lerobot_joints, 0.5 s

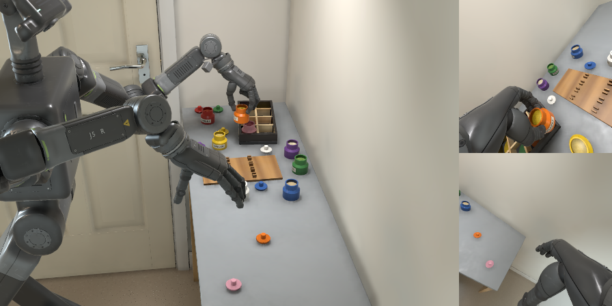R joints 3 119 14 124 98 -58 44, 383 -327 339, 0 0 -100, 100 0 0, 96, tips 15 -12 123, 21 106 124, 4 106 125, -13 107 122, -28 104 102. L joints 34 36 8 89 47 -93 -22, 516 417 137, -1 0 -100, -95 33 0, 31, tips 16 -24 124, 24 -70 125, 7 -70 125, -10 -43 56, -22 -42 51. Torso joints 345. Base. Camera 360 -1267 1030, 6 84 -53, 100 -7 -1
{"right_j1.pos": 3.5, "right_j2.pos": 118.6, "right_j3.pos": 14.4, "right_j4.pos": 124.3, "right_j5.pos": 98.4, "right_j6.pos": -58.4, "right_j7.pos": 44.1, "right_grip.pos": 100, "right_thumb_x.pos": 14.9, "right_thumb_y.pos": -12.0, "right_thumb_z.pos": 123.1, "right_index_x.pos": 21.1, "right_index_y.pos": 105.6, "right_index_z.pos": 124.2, "right_middle_x.pos": 3.9, "right_middle_y.pos": 106.3, "right_middle_z.pos": 125.3, "right_ring_x.pos": -12.5, "right_ring_y.pos": 106.7, "right_ring_z.pos": 121.6, "right_little_x.pos": -28.2, "right_little_y.pos": 104.3, "right_little_z.pos": 102.2, "left_j1.pos": 33.9, "left_j2.pos": 35.9, "left_j3.pos": 7.7, "left_j4.pos": 88.8, "left_j5.pos": 47.3, "left_j6.pos": -93.0, "left_j7.pos": -21.8, "left_grip.pos": 32, "left_thumb_x.pos": 15.7, "left_thumb_y.pos": -23.7, "left_thumb_z.pos": 124.2, "left_index_x.pos": 24.2, "left_index_y.pos": -69.5, "left_index_z.pos": 125.2, "left_middle_x.pos": 6.6, "left_middle_y.pos": -70.0, "left_middle_z.pos": 125.2, "left_ring_x.pos": -10.0, "left_ring_y.pos": -43.2, "left_ring_z.pos": 55.8, "left_little_x.pos": -21.7, "left_little_y.pos": -41.7, "left_little_z.pos": 51.2, "t1.pos": 345.3, "forward.pos": 0.0, "left.pos": 0.0, "turn_left.pos": 0.0}

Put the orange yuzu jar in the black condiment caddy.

{"right_j1.pos": 3.5, "right_j2.pos": 118.6, "right_j3.pos": 14.4, "right_j4.pos": 124.2, "right_j5.pos": 98.4, "right_j6.pos": -58.5, "right_j7.pos": 44.0, "right_grip.pos": 100, "right_thumb_x.pos": 14.9, "right_thumb_y.pos": -12.0, "right_thumb_z.pos": 123.1, "right_index_x.pos": 21.1, "right_index_y.pos": 105.6, "right_index_z.pos": 124.3, "right_middle_x.pos": 3.9, "right_middle_y.pos": 106.3, "right_middle_z.pos": 125.3, "right_ring_x.pos": -12.6, "right_ring_y.pos": 106.7, "right_ring_z.pos": 121.6, "right_little_x.pos": -28.2, "right_little_y.pos": 104.3, "right_little_z.pos": 102.2, "left_j1.pos": 43.6, "left_j2.pos": 39.7, "left_j3.pos": 6.1, "left_j4.pos": 65.2, "left_j5.pos": 48.9, "left_j6.pos": -85.9, "left_j7.pos": -36.7, "left_grip.pos": 17, "left_thumb_x.pos": 17.2, "left_thumb_y.pos": -41.7, "left_thumb_z.pos": 119.9, "left_index_x.pos": 23.0, "left_index_y.pos": -61.1, "left_index_z.pos": 123.2, "left_middle_x.pos": 6.3, "left_middle_y.pos": -61.1, "left_middle_z.pos": 122.2, "left_ring_x.pos": -10.3, "left_ring_y.pos": -42.6, "left_ring_z.pos": 56.0, "left_little_x.pos": -21.1, "left_little_y.pos": -40.8, "left_little_z.pos": 52.0, "t1.pos": 345.2, "forward.pos": 0.0, "left.pos": -0.1, "turn_left.pos": 0.0}
